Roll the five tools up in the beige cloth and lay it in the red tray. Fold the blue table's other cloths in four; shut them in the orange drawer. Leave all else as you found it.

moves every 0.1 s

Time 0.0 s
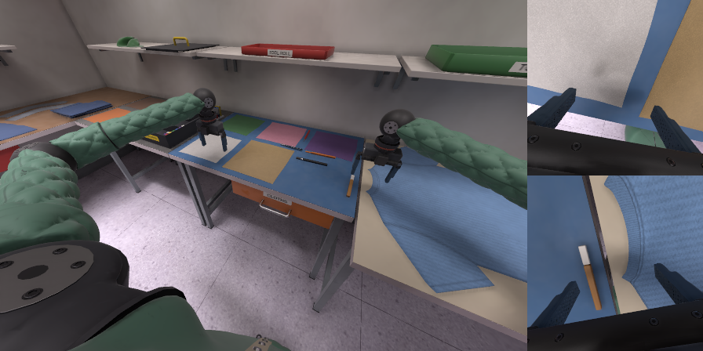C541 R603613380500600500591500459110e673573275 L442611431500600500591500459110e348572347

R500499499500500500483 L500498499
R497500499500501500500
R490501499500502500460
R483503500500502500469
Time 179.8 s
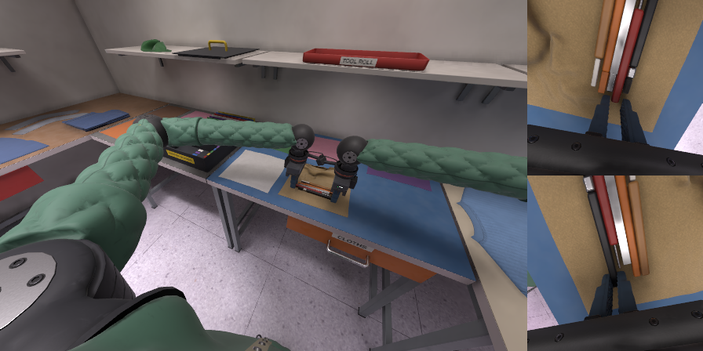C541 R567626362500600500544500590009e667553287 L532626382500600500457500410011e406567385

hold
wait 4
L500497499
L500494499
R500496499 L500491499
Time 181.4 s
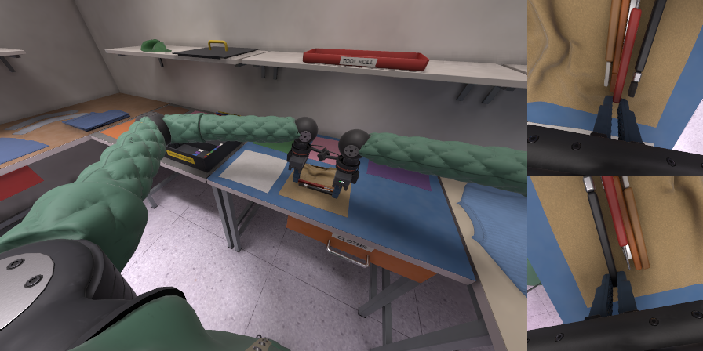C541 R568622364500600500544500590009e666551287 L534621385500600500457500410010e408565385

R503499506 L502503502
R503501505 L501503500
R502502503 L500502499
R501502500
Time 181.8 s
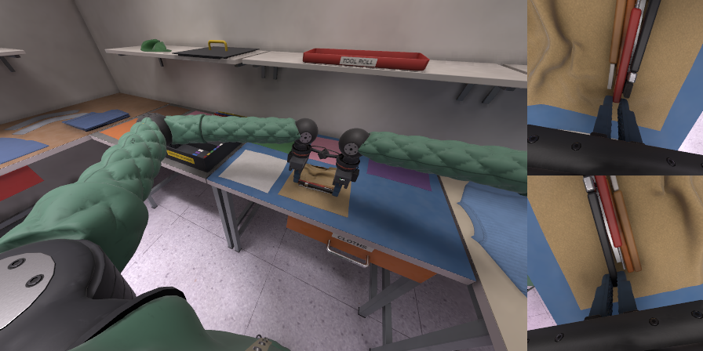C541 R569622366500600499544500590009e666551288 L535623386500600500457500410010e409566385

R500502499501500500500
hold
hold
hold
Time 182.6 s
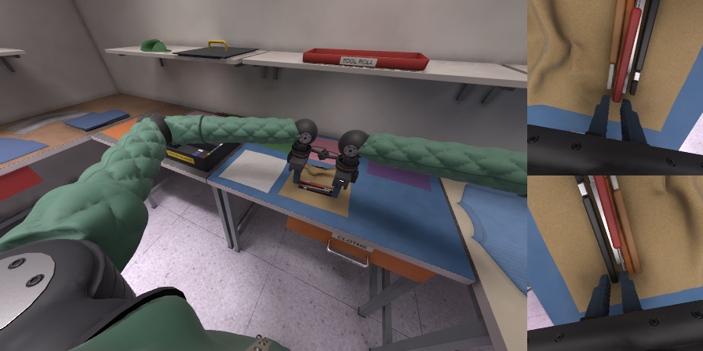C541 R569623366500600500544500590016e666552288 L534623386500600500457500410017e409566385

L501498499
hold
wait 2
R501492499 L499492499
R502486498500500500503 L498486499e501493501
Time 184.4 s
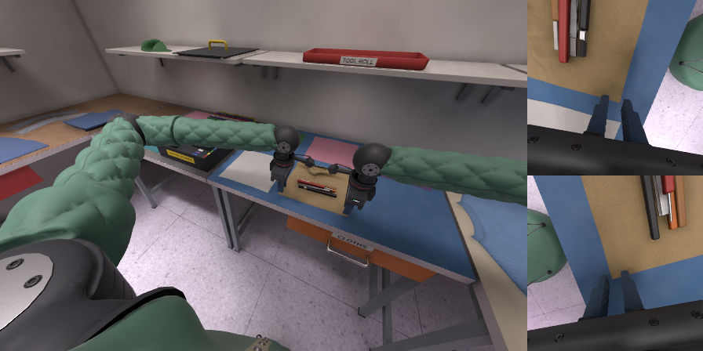C541 R571621345503600506544494590019e675549275 L518620371503600506457507410020e392564380

R500504499
L500500499
hold
hold
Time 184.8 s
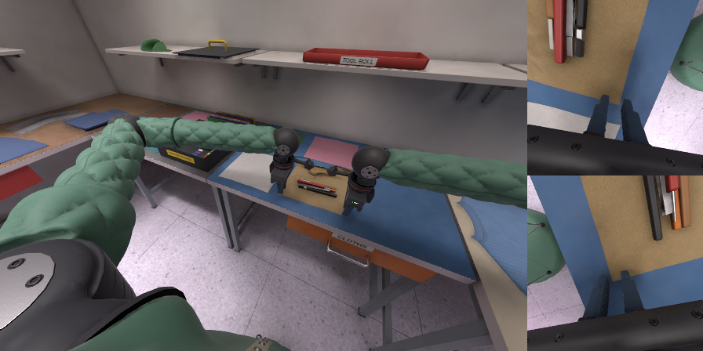C541 R571622345503600506544494590019e675550275 L518621371503600506457507410020e391565380

R500501499 L500501499
R500503499 L500503499
R500505500 L500505498
R500506500 L500506498
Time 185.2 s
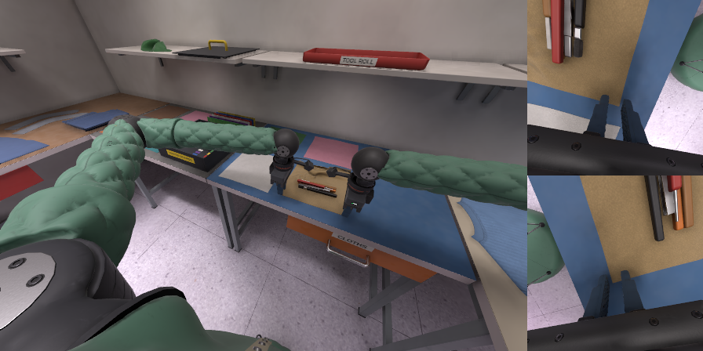C541 R571623345503600506544494590019e675551275 L518623371503600506457507410020e391565379

R500506499 L500506498
R500505499 L500505498
R500504499 L500504498
R500502499 L500503499
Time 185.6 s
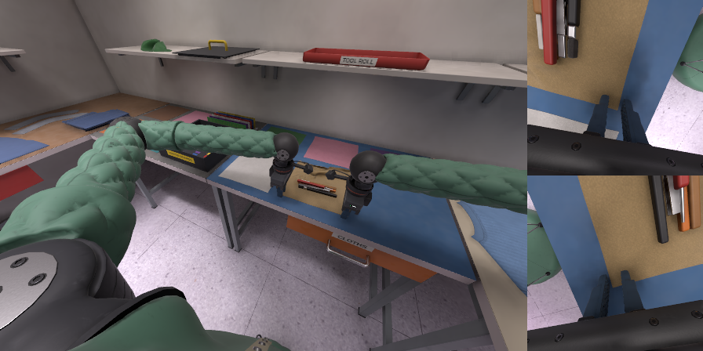C541 R571626345503600506544494590019e674553275 L518626370503600506457507410020e391567379

R500501499 L500501499
hold
hold
R500501500501500500497 L501500500500500500496
R501501501501500500493 L501500501500500500492
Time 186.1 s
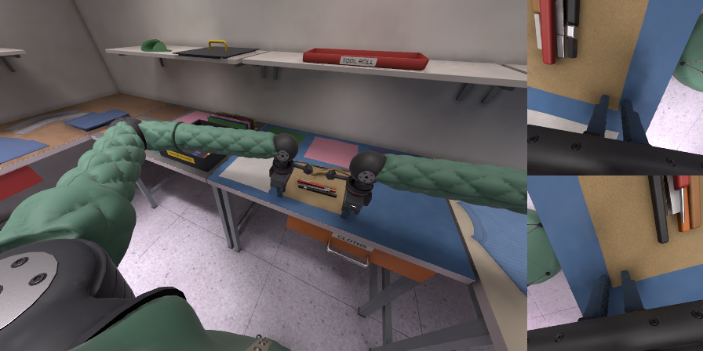C541 R571626346503600506544494590017e675553276 L518626370503600506457507410020e391567380

L501500501
R502501502500500500496 L501500502501500500489
R502501503 L502500502
R502501503501500500497 L502500502
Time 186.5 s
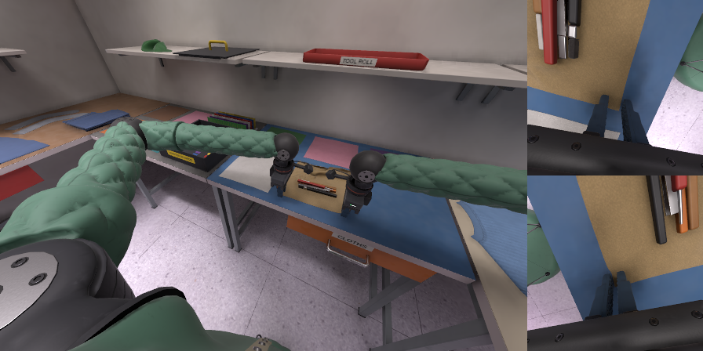C541 R572626347503600506544494590009e675553276 L518626371503600506457506410017e392567380

L502500502501500500490
R501501501 L501500501500500500500
R501501501 L500500500500500500495
R501501501 L501500501
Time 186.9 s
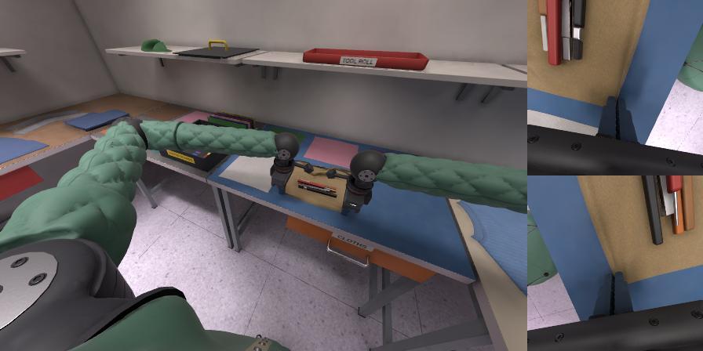C541 R572626347503600506544493590003e675553276 L519626372503600506457507410002e392567380

R501501501
hold
L500500500
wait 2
R501498501499500500500 L501497501499500500500
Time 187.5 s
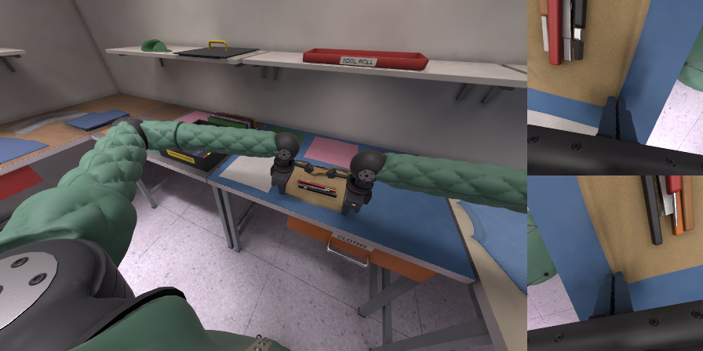C541 R572626348502600506544493590003e675553276 L519626372503600506457507410002e392567380

R501495501498500500500 L501494501498500501500
R501490501497500501500 L501489502497500501500
R501486500497500502500 L502486501497500501500
R501485501496500502500e499494502 L502485502497500502500
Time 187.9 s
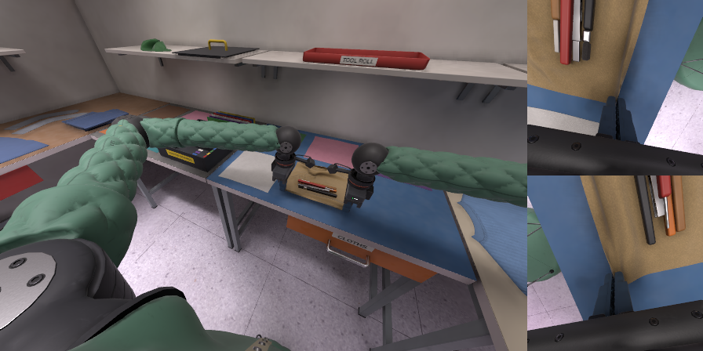C541 R572622348501600502544498590002e674552276 L520622373501600502457502410002e393566380

R502487503496500502500 L503486503496500503500
R503488506495500502500 L504487506495500503500
R504490506495500503500 L504490507495500502500
R504490507495500503500 L504490507495500502500
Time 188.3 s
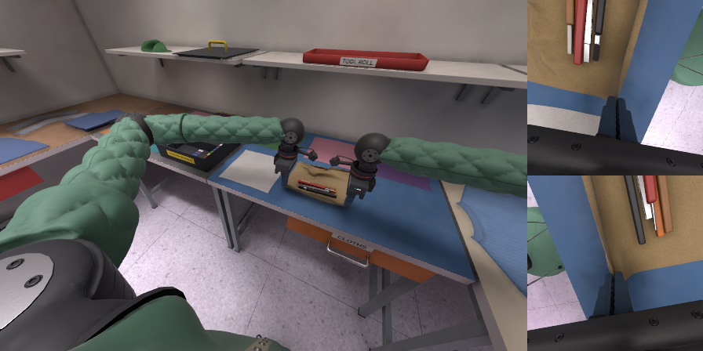C541 R573618351497600494544506590002e674550276 L521618376498600495457494410002e396564381

R504491507495500502500 L504490507495500502500
R505492508495500502500 L504491508495500503500
R505493508494500503500 L504493508494500504500
R505494509493500504500 L505494509493500504500e516499506
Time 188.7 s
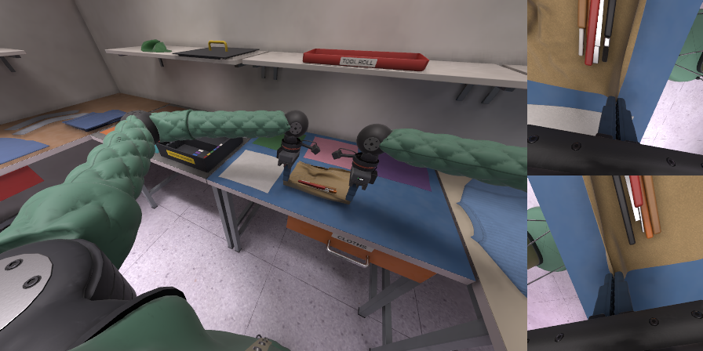C541 R575615355493599486543516589002e673550278 L523615380493599486457485411002e400563383

R505495509493500504500 L505495509493500504500e517498506
R505496509493500503500 L506495509493500503500
R505496508493500503500 L506495509493500503500
R505498508492500504500 L505498509493500504500
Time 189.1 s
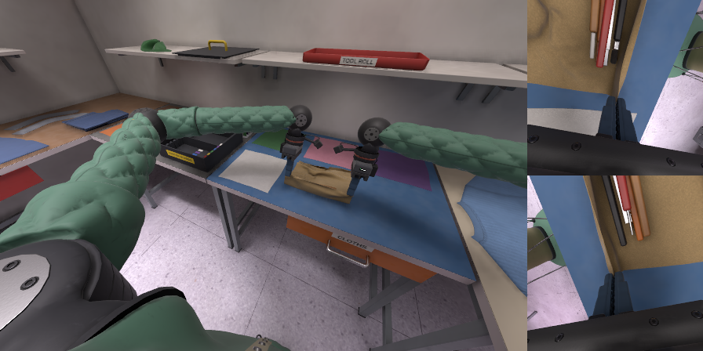C541 R577614359488596475542528586002e671551281 L525613384488596475458473413002e405562385

R505501509492500504500e492505512 L504500508492500504500e512504504
R505503509492500504500 L505502508492500504500e519506505
R504502509492500504500 L505502509492500504500
R504503508492500504500 L505503509492500504500
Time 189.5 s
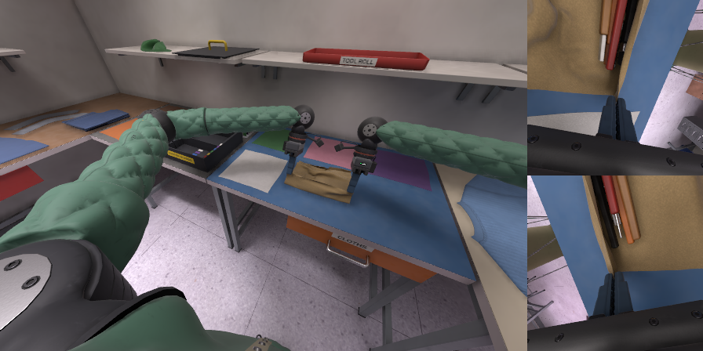C541 R579616363482591463540541582002e668553284 L527615388483592464460460417002e411563386

R505503508493500503500 L504503508492500504500
R504505507493500503500 L504505507493500504500e519504504
R504506507493500503500 L504506507493500504500e521498505
R504507507493500503500 L504506507493500504500e521496505
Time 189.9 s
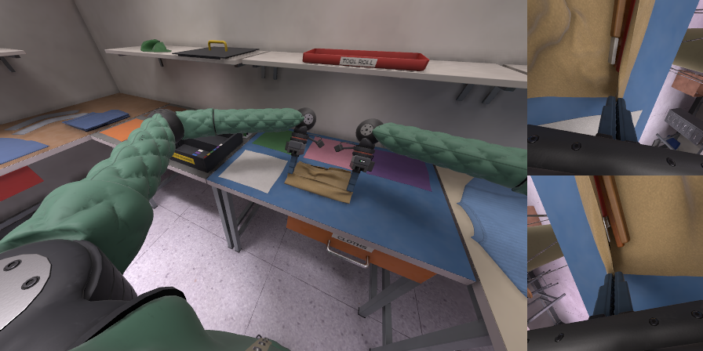C541 R581618366478586454538551577002e666556288 L528618391478586454463449423002e417563388

R504508506494500503500 L503507506494500503500e519500504
R503507506495500503500 L503507505495500502500e519498504
R502506504496500502500 L502507504496500502500e515496503
R502505502498500501500 L502504503e515497503
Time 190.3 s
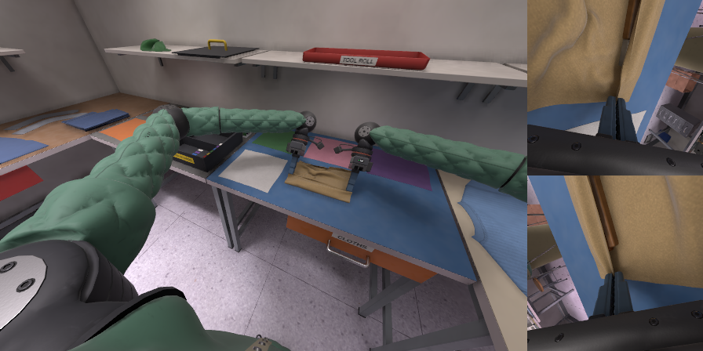C541 R582622369475581448535558573002e663560291 L529621394475582448465442426002e421561389

R502502501499500501500 L502502502499500501500e512497502
R501501500 Le511499502
hold
hold
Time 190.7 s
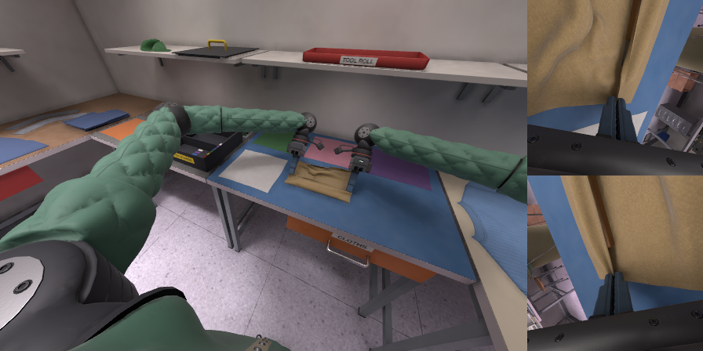C541 R582622369474581447535559573002e663561291 L530622394474581447465441427002e423559389

hold
hold
R499498498500500500507 L499498498500500500510
R499497497500500500512 L499497497500500500512
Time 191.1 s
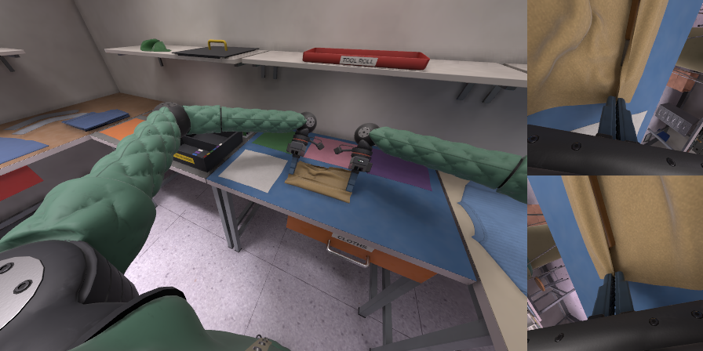C541 R582622369474581447535559573014e663561291 L530622394474581447465441427002e423559389

R499497496 L499497497
R499496497 L499496497500500500505
R501492501 L501492501
R503488506501500499503 L503488505
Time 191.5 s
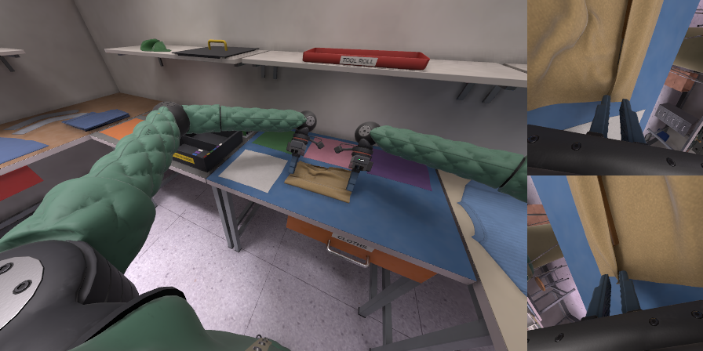C541 R582620369474581447535559573017e663560291 L530620394474581447465441427015e422558389

R506487513504500498500e493492509 L507487511504500498500
R509489519508500496500 L510489516508500496503
R511493523512500494500 L512492520512500494500
R511497525514500493503 L512497521514500493500
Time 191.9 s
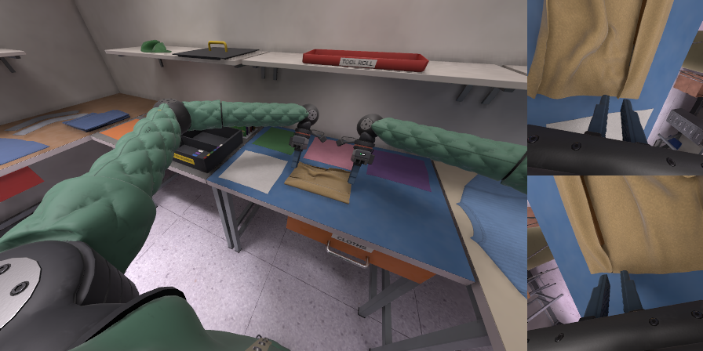C541 R586618378480589458539546580020e662556292 L534617402480589458462454420018e424556389

R512497528515500493500 L513497523515500493500
R512498528516500493500e495492506 L513498523515501493503e506496501
R512498528516500492500e495491506 L514498523516501492500e505495501
R512497528516500492503e495494506 L514497523516500492500e505497501
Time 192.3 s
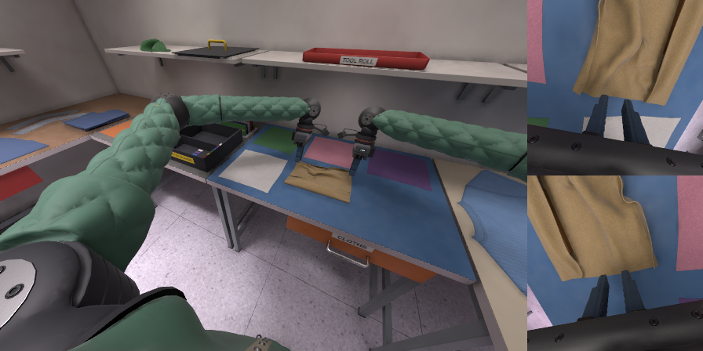C541 R591617390490597479542523587023e661551293 L540616412490597479457476413021e424552389

R512496528516500492500e495496505 L514496523516499492500e504499502
R512498526515500493500e496497505 L513497521515500493500e504501500
R509503520512500494500 L510502517512500494500e505504501
R506506513508500496500 L507506511509500496503
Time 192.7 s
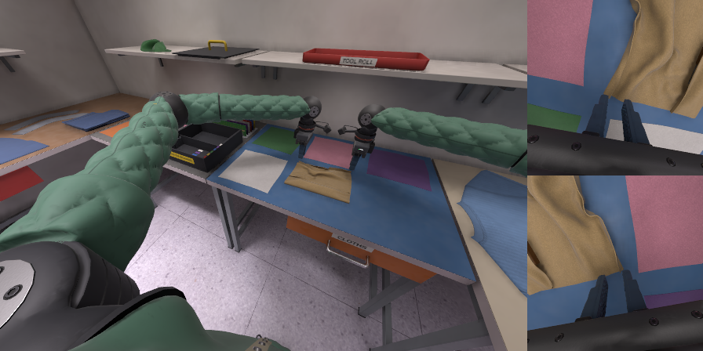C541 R596618400499600497544503590023e661548293 L545617421499600498457497410021e423551389

R503509506505500498500 L503509505
R501508502 L501507501
R500505499 L501504499
R500501498
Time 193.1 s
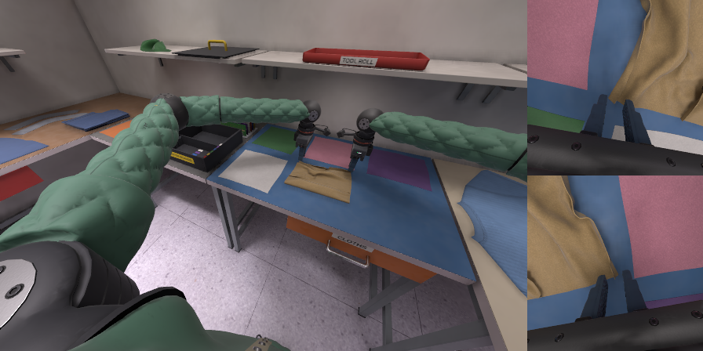C541 R596621402500600500544500590023e661550293 L545620422500600500456500410024e423552389

L500499498
hold
hold
hold
R499501499499500501500 L500501498499500500500
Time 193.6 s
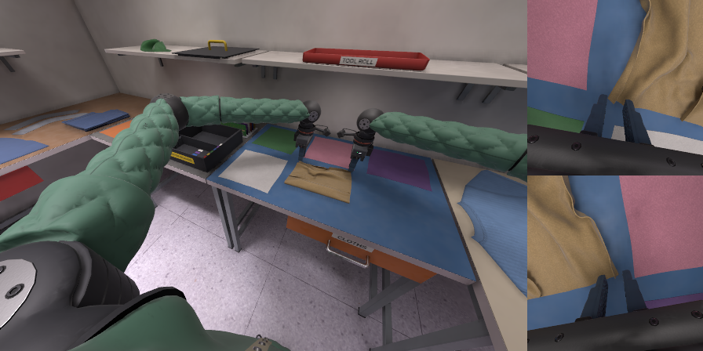C541 R596621401500600500544500590023e661550293 L545620422500600500456500410024e423552389

R497504498498500501500 L501504497498500501500
R495507497497500501500 L501507497497500502500
R495508497496500502500 L501509496497500502500
R497509498 L500509497498500501500
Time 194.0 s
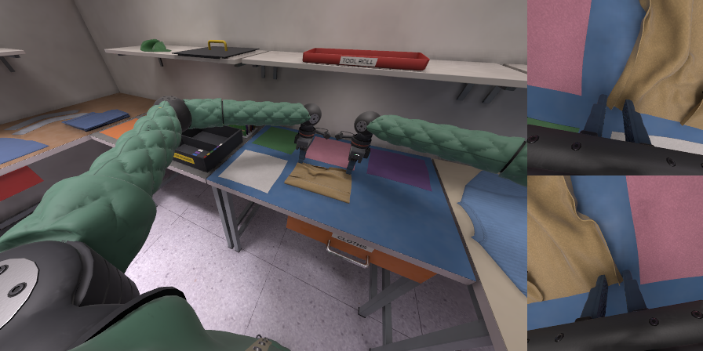C541 R594624401497600495544505590023e660552295 L545624420497600496456495410024e425554389

R499508499 L500508499
R500505499 L500505500
R500503499 L500503499
hold
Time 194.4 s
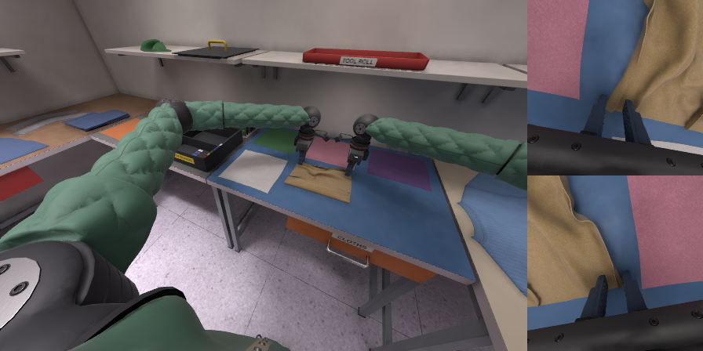C541 R594627401497600496544505590023e660554295 L546626421498600496456495410025e425556390

hold
hold
R500501498500500500496 L499501498500500500495
R499501497500500500492 L499501497500500500490
hold
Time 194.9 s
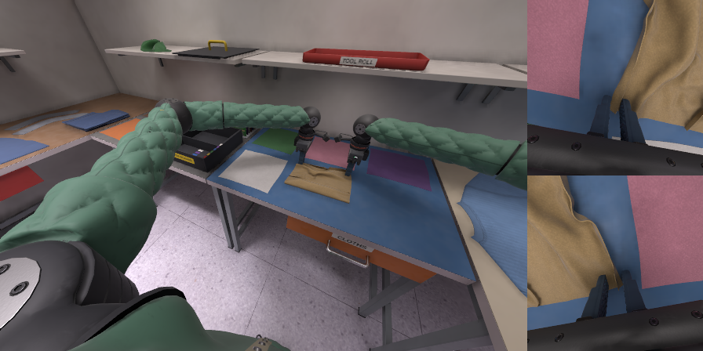C541 R594627401498600496544505590016e660554295 L546626421498600496456495410015e425556390

R499501497500500500494 L499500496499500500497
R499501497 L498500496
R499501497500500500497 L498500496500500500497
hold
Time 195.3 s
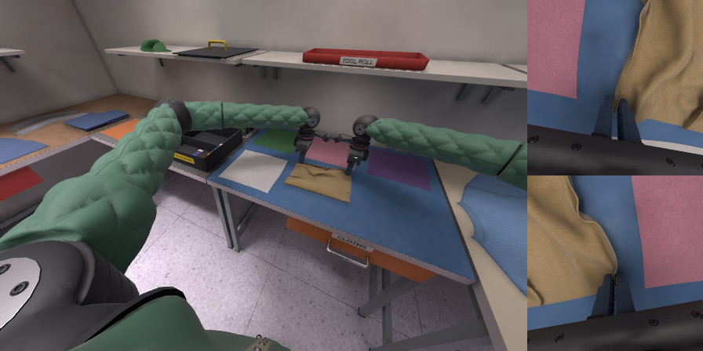C541 R594627400498600495544505590005e660554295 L545626420498600496456495410009e424556390

R500501498500500500497 L499500496499500500497
R499501497 L499500496
R499501496 L499501496
R499501496 L499501496
